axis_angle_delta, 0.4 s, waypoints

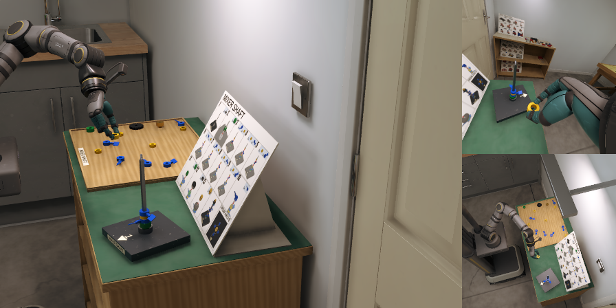R 413 -300 218, 41 -28 -87, -56 -83 0, 9, tips 13 23 104, 13 52 106, 5 37 56. Base. Camera 212 -1771 760, 30 87 -38, 94 -33 0

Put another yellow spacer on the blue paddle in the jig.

position: 1.5 -14.8 2.7; rotation: -0.01 -0.46 -0.89 1.4; gripper: 0.0; thumb: 0.0 0.6 -0.1; index: 0.0 -0.7 -0.2; middle: 0.0 0.0 0.1
base: 0.0 0.0 0.0
